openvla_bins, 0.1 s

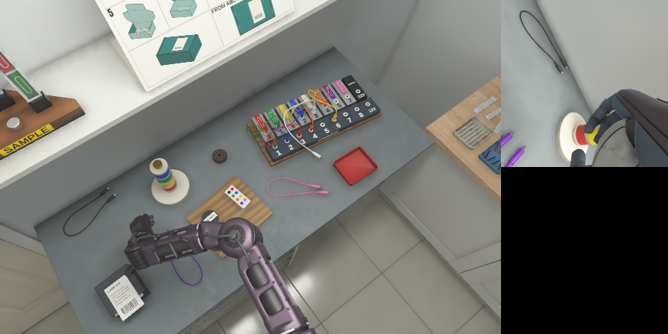R -300 191 1106, 26 18 95, -68 -66 31, 12, tips 14 22 91, 14 56 92, 6 37 62, -8 34 55, -18 33 50. Base. Camera 1261, -2 -42 -91

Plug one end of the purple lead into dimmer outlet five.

133 129 133 122 126 149 38 128 128 128 128 128 128 128 128 128 128 128 128 128 128 128 128 128 128
